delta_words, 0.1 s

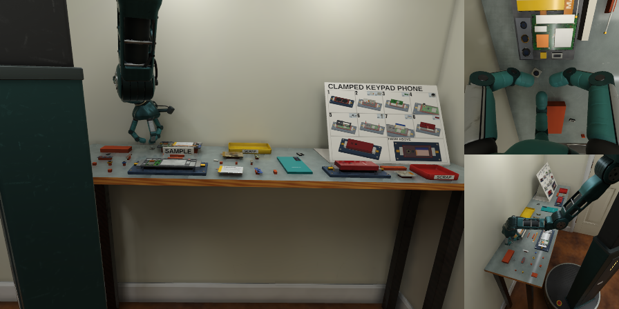R -301 269 1065, 7 100 2, -49 5 -87, 25, tips 0 -21 136, 18 11 136, -18 10 136. Base. Camera 296, 1 28 96, 100 -3 0

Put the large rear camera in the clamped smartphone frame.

R right 3 down 13 away 7 tipaway 1 tipright 3 open 1t500499500i500500500m500501500 B500500500
